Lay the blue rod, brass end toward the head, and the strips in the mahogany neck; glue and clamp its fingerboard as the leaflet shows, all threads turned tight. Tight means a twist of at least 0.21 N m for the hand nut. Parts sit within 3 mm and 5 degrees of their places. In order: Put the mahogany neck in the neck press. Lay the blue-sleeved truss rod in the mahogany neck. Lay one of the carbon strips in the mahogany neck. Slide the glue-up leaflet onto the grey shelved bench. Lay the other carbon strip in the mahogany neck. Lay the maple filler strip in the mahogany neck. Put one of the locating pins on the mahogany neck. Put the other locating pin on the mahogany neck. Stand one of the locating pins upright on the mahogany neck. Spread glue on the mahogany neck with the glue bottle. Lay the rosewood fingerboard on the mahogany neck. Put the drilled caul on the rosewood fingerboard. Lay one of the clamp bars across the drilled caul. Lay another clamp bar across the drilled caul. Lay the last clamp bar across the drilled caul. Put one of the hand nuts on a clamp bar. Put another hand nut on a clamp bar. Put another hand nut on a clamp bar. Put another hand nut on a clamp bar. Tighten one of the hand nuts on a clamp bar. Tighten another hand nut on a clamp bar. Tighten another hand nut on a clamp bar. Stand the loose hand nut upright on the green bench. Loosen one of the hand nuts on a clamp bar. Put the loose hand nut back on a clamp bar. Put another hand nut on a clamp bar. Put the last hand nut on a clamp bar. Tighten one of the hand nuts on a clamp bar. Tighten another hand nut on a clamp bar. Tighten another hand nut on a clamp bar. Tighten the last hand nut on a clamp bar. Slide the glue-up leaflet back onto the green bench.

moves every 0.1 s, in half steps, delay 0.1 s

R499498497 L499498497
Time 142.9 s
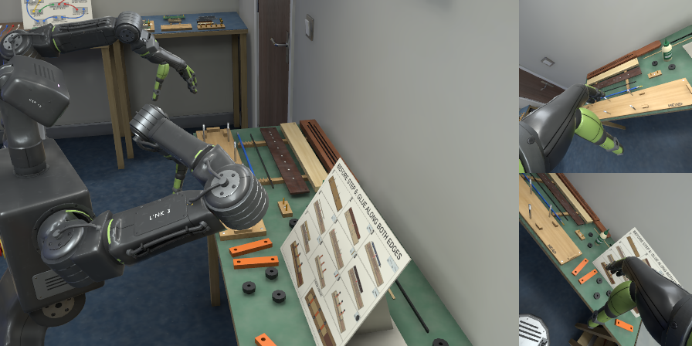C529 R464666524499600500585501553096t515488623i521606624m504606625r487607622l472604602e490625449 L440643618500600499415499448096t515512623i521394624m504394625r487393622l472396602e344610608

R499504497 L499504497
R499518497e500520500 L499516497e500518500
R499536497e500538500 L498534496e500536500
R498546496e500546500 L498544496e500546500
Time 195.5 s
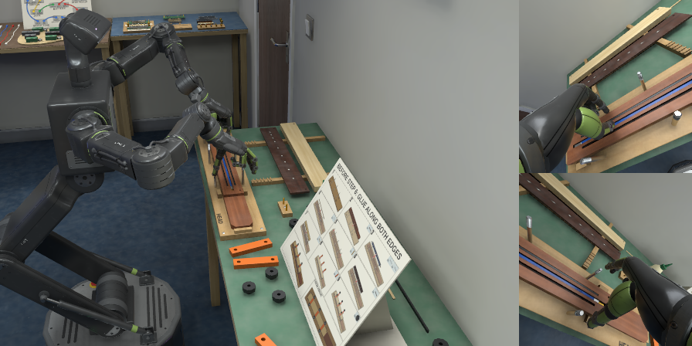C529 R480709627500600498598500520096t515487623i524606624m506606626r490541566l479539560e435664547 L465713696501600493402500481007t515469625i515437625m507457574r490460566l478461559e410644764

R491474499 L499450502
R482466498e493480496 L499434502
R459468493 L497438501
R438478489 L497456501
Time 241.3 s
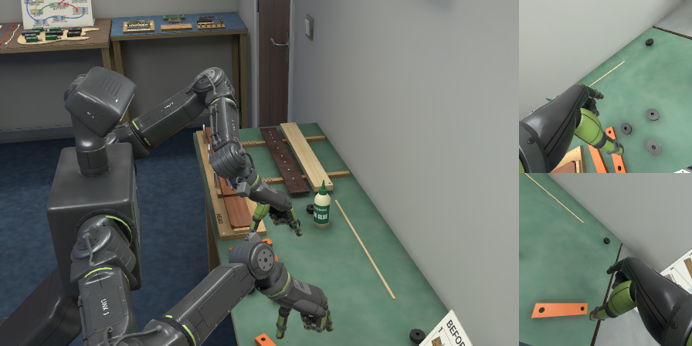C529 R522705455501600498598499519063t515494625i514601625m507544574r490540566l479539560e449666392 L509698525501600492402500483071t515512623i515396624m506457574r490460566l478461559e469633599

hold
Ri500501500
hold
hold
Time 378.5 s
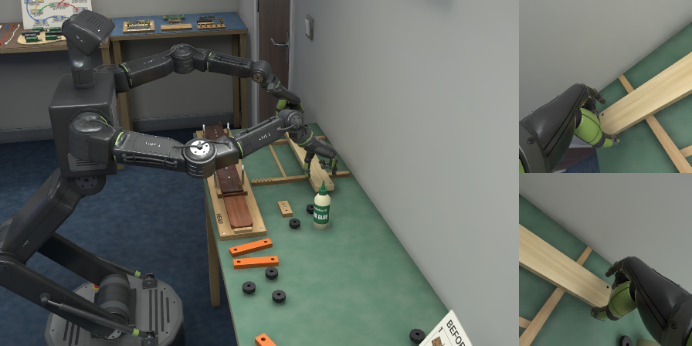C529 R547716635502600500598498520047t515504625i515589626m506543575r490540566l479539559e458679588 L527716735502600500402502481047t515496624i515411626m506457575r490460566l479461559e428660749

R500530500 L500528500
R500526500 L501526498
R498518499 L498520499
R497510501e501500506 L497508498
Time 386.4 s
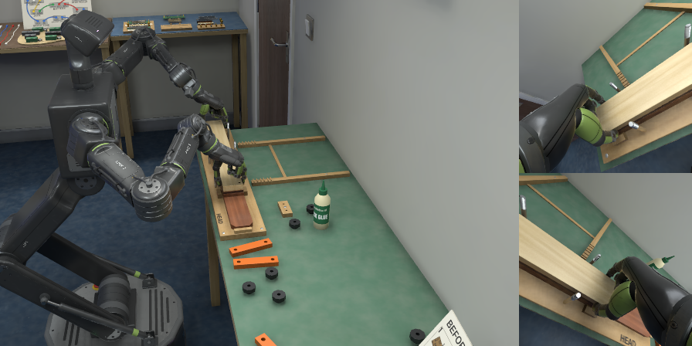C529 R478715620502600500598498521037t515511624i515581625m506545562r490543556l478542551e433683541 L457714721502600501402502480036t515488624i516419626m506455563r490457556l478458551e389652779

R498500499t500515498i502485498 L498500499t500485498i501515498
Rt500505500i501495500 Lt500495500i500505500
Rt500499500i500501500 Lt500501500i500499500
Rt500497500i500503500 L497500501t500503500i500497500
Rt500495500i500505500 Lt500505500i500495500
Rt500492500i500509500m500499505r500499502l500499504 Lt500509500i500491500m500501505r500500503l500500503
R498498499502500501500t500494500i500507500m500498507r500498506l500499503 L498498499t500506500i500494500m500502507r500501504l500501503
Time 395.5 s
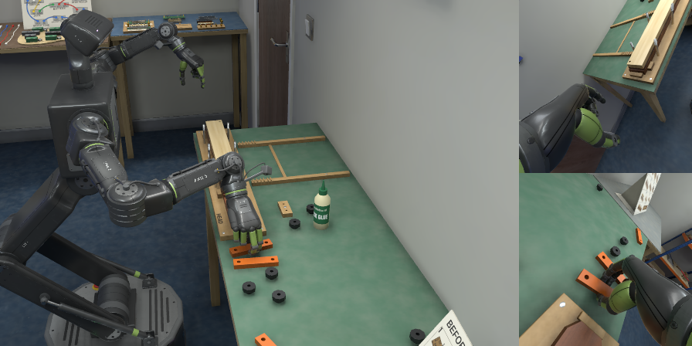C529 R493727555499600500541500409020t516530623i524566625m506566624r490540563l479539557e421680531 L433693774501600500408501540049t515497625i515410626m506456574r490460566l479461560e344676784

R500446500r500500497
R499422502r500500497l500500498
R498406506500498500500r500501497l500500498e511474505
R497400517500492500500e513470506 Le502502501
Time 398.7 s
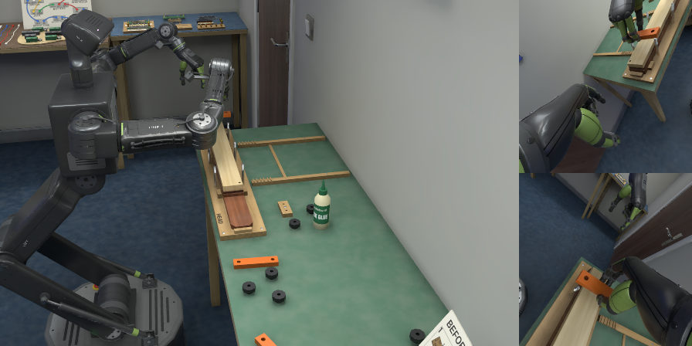C529 R458699714500600499480501598020t515529624i523565625m506565625r490543556l478542551e457673618 L433693774501600500408501540049t515497625i515410626m506456574r490460566l479461560e344676784

R500506496e500500496
R499500497
hold
hold
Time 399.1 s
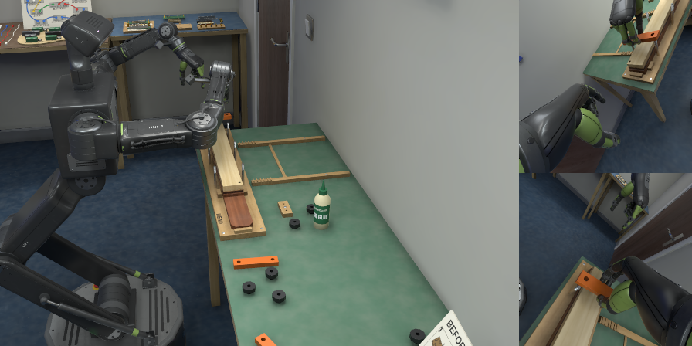C529 R458700714500600499480501598020t514529624i523564625m506565625r490543556l478542551e457672618 L433693774501600500408501540049t515497625i515410626m506456574r490460566l479461560e344676784

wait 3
Rt503526490
R498496496
hold
R498496496
R498498496
hold
hold
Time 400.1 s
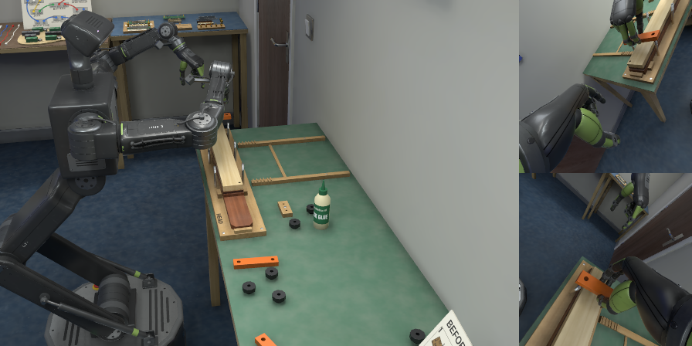C529 R458700714500600499480501598020t514529624i523564625m506565625r490543556l478542551e457672618 L433693774501600500408501540049t515497625i515410626m506456574r490460566l479461560e344676784

R500500493501502498500
R501502487500504496500
R501506484
R500508486
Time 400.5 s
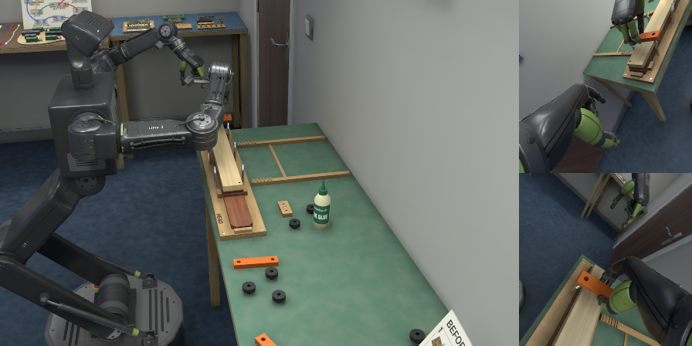C529 R458701712502600499482501598020t514529624i523564625m506565625r490543556l478542551e457672616 L433693774501600500408501540049t515497625i515410626m506456574r490460566l479461560e344676784

R499508490
R500506496t504526490
R498504499
R498504499
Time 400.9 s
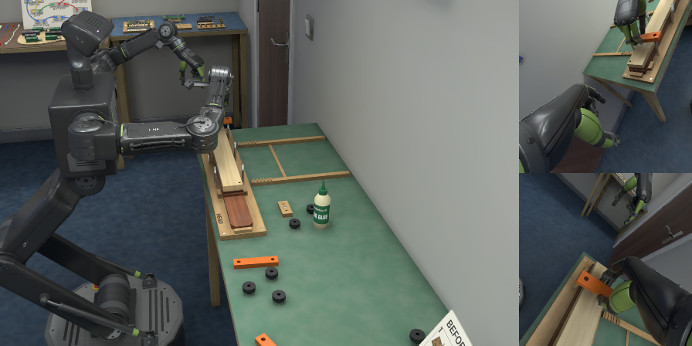C529 R459703711502600499482501598020t515529624i524564625m506565625r490543556l478542551e458674614 L433693774501600500408501540049t515497625i515410626m506456574r490460566l479461560e344676784

R497504498
R498506496
R497504498
hold
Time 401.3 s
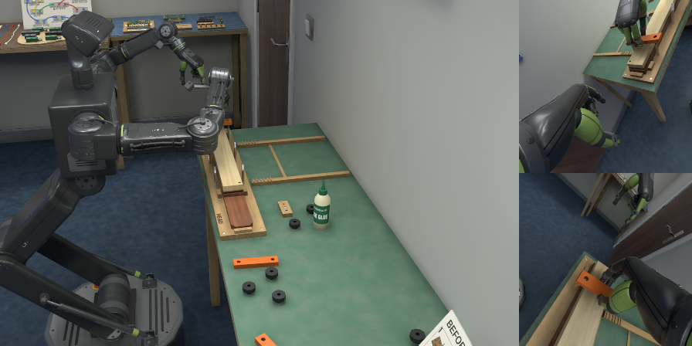C529 R459705711502600499482501598020t514529624i524564625m506565625r490543556l478542551e458674614 L433693774501600500408501540049t515497625i515410626m506456574r490460566l479461560e344676784

hold
R497508498501500503500
R498518499
R499522497
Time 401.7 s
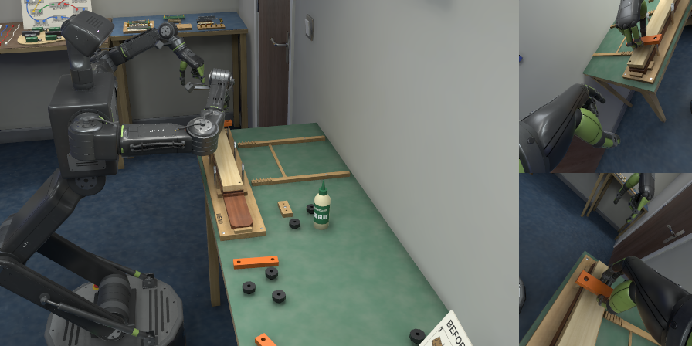C529 R459707711501600499482501598020t514529624i523564625m506565625r490543556l478542551e458675614 L433693774501600500408501540049t515497625i515410626m506456574r490460566l479461560e344676784

R498520496502500501500
R498512496
hold
hold
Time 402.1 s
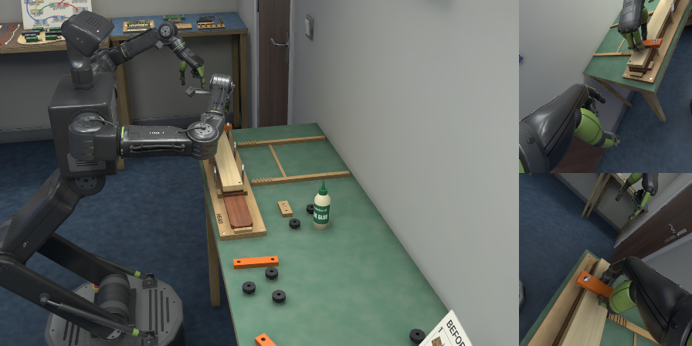C529 R459710711500600500482500598020t514529624i523564625m506565625r490543556l478542551e458678613 L433693774501600500408501540049t515497625i515410626m506456574r490460566l479461560e344676784

Rt502514496i499494498m500494498
Rt500501500i500500501m500499500
Rt500498500i500502500m500502500
Rt500496500i500504500m500504500
R499504497t501493500i500507500m500507500r500499502l500499501
Rt501492500i500506500r500497503l500500503
Rt501492501i500503500m500503500r500498506l500499503
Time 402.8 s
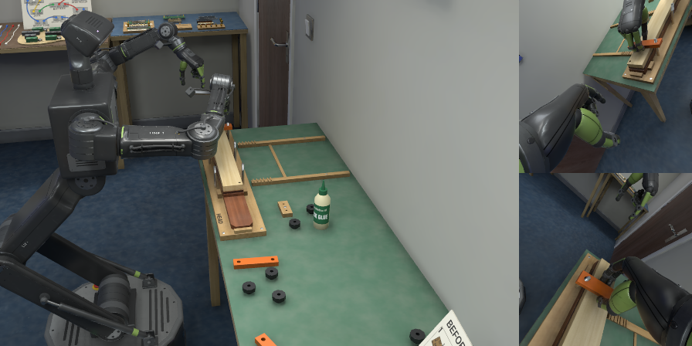C529 R459710711500600500482500598028t514526624i523569625m506569625r490542556l478541551e458678614 L433693774501600500408501540049t515497625i515410626m506456574r490460566l479461560e344676784

Rt501493501i500502500r500499504l501498506
R499496497r500500503
R499488494t501494501r500500502l500500503
R499470494t501497500r500500502l500500502
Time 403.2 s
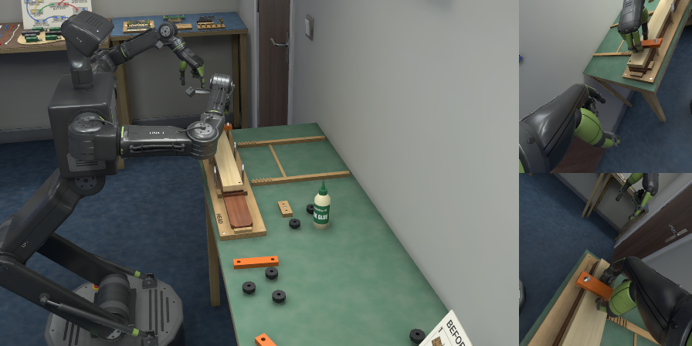C529 R459710711500600500482500598037t515520624i523572625m506572625r490540562l478539557e458678614 L433693774501600500408501540049t515497625i515410626m506456574r490460566l479461560e344676784

R499452497500500500500t500502500r500500502
R498450499t500504500r500500502
R498462499r500500502
R498476499
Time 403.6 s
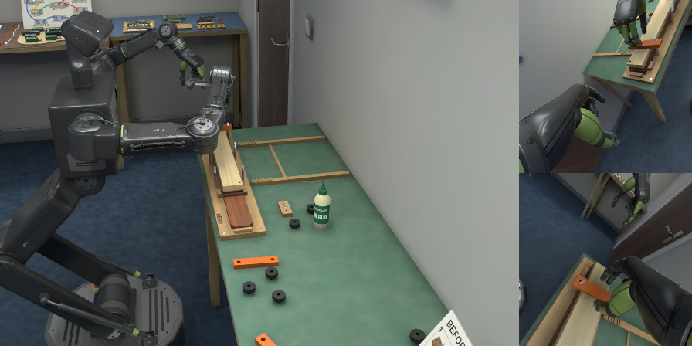C529 R459702711500600500482500598038t515519624i523573625m506572625r490540564l478539559e458674615 L433693774501600500408501540049t515497625i515410626m506456574r490460566l479461560e344676784

hold
hold
hold
B501497500
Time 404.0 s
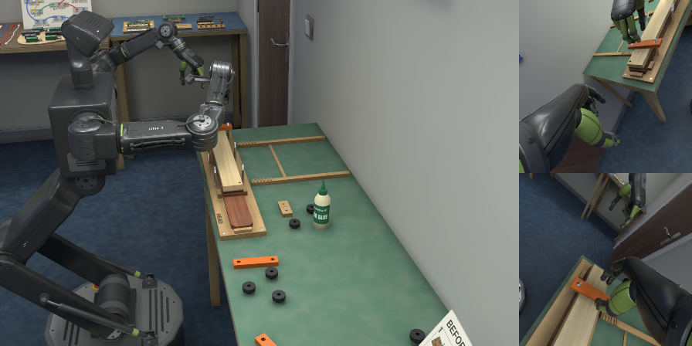C529 R459699711500600500482500598036t516521624i523573625m506572625r490540566l478539559e458672615 L433693774501600500408501540049t515497625i515410626m506456574r490460566l479461560e344676784

B502487501
B504473502
B507460503
L501492487 B509449503
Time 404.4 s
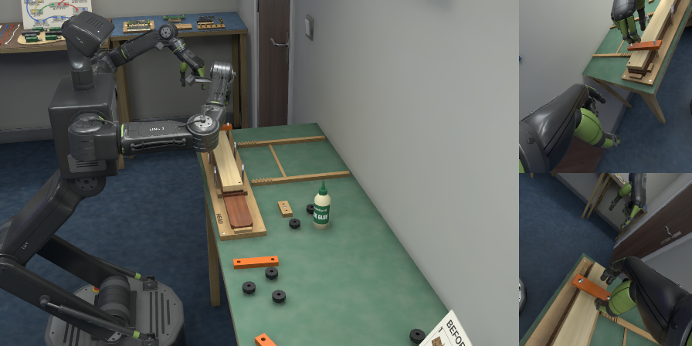C529 R460699707500600499481501598036t516521624i523573625m506572625r490540566l478539559e460673610 L434694771501600499408501539049t515497625i515410626m506456574r490460566l479461560e346676779

B509443504
B510440504
B510442504
R495498504 B509446504
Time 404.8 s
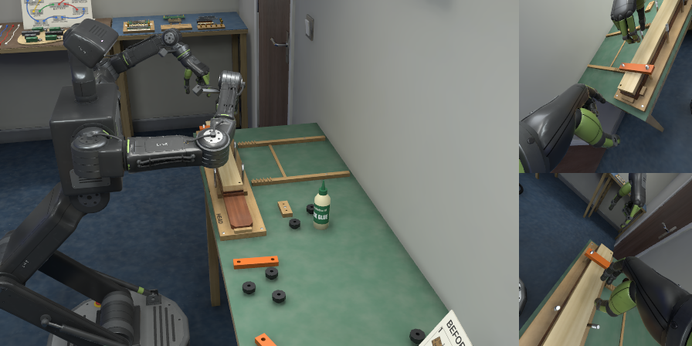C529 R468699684500600500480500598036t516521624i523573625m506572625r490540566l478539559e468673588 L442693747501600500408501539049t515497625i515410626m506456574r490460566l479461560e353676756

B507455504
B505466503
B503479501
hold
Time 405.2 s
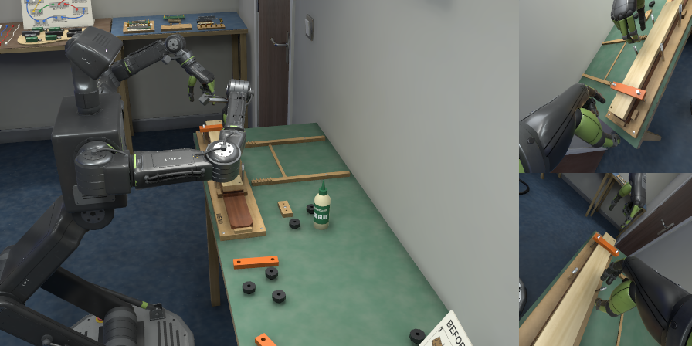C529 R474699666499600500479500598036t516521624i523573625m506572625r490540566l478539559e475672571 L447693728500600500407500537049t515497625i515410626m506456574r490460566l479461560e358676737

hold
hold
hold
hold
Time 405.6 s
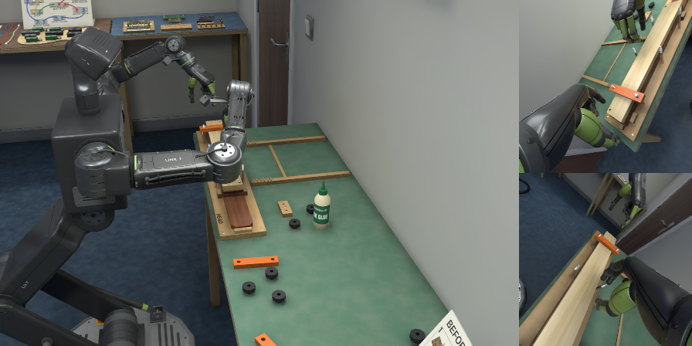C529 R474699665500600500479500598036t516521624i523573625m506572625r490540566l478539559e476672569 L447693728501600499407501537049t515497625i515410626m506456574r490460566l479461560e358676735

hold
hold
hold
R497486498
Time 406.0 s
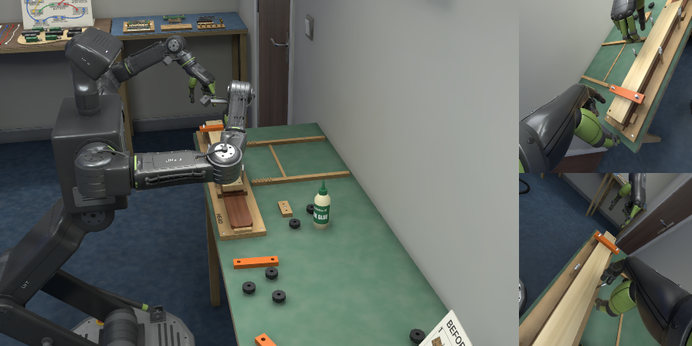C529 R475699664500600500479500598036t516521624i523573625m506572625r490540566l478539559e476672569 L448693727501600500407501538049t515497625i515410626m506456574r490460566l479461560e359676735

R500476488500502500500t499498500i500502500m500502500
R504478460500506500500
R510488428500510500500 L499496494
R515496398500514500500t500499500
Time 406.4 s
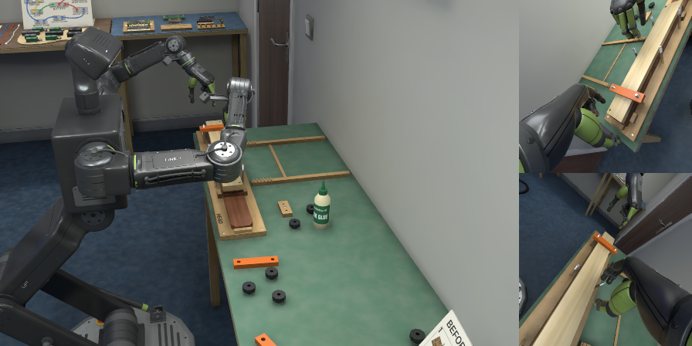C529 R475696661500600500481500598039t515520624i523574625m506574625r490540566l478539559e477671566 L447693728501600499407501537049t515497625i515410626m506456574r490460566l479461560e359676735

R515498382500516500500
R515498375500518500500e495506384
R516498373499518502500e485504377
R516498373499518502500e475506385
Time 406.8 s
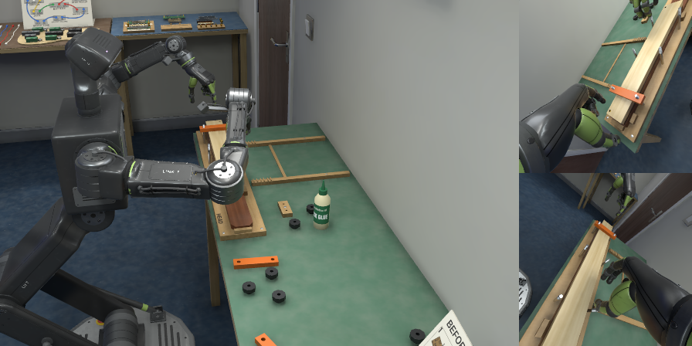C529 R479696638500600500493500600040t515519624i523575625m506574625r490540566l478539559e478673542 L448693727501600500407501537049t515497625i515410626m506456574r490460566l479461560e359676735

R516498373499518502500e467508392
R518496374500518500500e456502387
R519502372499518502500
R518496374499520502500
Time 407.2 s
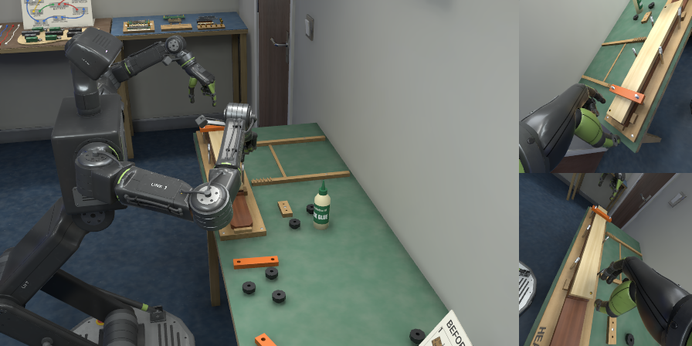C529 R483696611500600500507500600040t515519624i523575625m506574625r490540566l478539559e470675517 L447693727501600500407501537049t515497625i515410626m506456574r490460566l479461560e358676735

R516498373497520501500
R516498373498518499500
R518498374500518500500
R518500374499520502500
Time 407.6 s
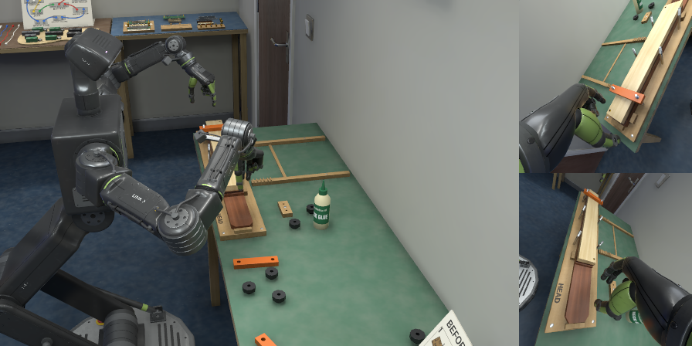C529 R488695584500600500521500598040t515519624i523575625m506574625r490540566l478539559e456676496 L447693727501600500407501537049t515497625i515410626m506456574r490460566l479461560e358676735

R518498374499520502500
R518498374500520500500
R518500374498520499500
R518500374497522501500
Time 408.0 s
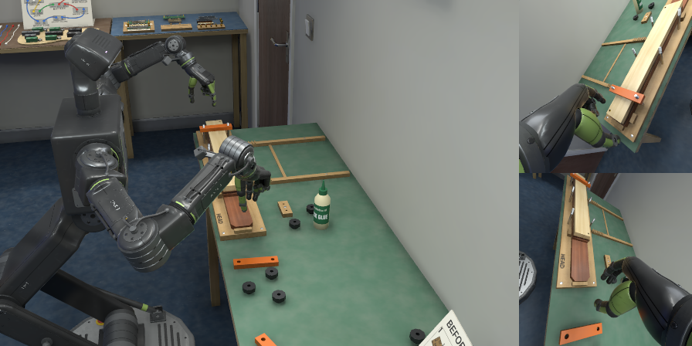C529 R492695557500600501536499593040t515519624i523575625m506574625r490540566l478539559e438674482 L447693727501600500407501537049t515497625i515410626m506456574r490460566l479461560e358676735

R520498375499522502500
R520498375500522500500
R518500374500522500500
R516502373500522500500
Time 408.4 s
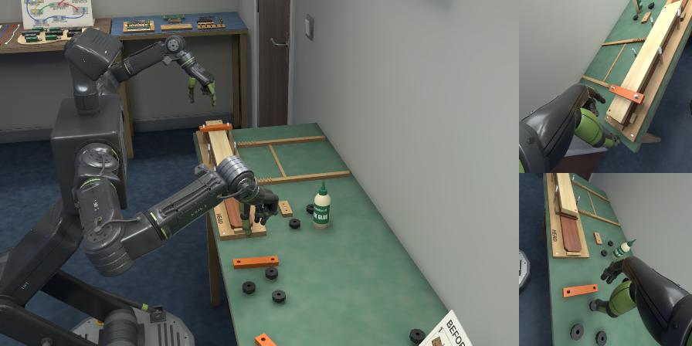C529 R497695530500600501550499586040t515519624i523575625m506574625r490540566l478539559e423671475 L447693727501600500407501537049t515497625i515410626m506456574r490460566l479461560e358676735

R516500373500522500500
R518500374499524502500
R520500375497524501500
R520500378497522501500
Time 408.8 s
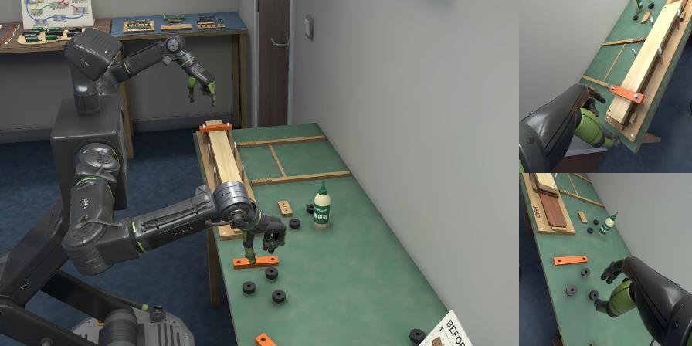C529 R501696502500600502565499576040t515519624i523575625m506574625r490540566l478539559e416668473 L447693727501600500407501537049t515497625i515410626m506456574r490460566l479461560e358676735

R519500380497522501500
R519508380498522499500
R519520384498520499500
R515548413499516502500
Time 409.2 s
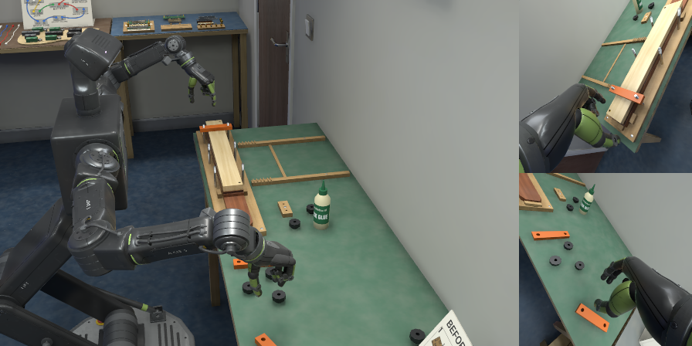C529 R505697475500600502576499564040t515519624i523575625m506574625r490540566l478539559e420670474 L447693727501600500407501537049t515497625i515410626m506456574r490460566l479461560e358676735

R511576445499510502500
R505586473
R501580491498502499500
R500558500
